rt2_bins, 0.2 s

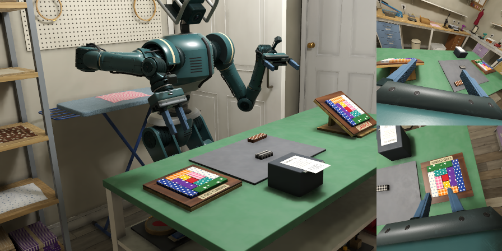R 417 -525 164, 49 -7 -87, -14 -99 0, 40. L 429 178 260, 78 -56 -28, -58 -82 5, 110. Base. Camera 1146 -1352 481, -62 74 -27, 78 63 -5

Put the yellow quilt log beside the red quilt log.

0 124 131 129 128 128 128 161 128 128 128 128 128 128 0 128 128 128
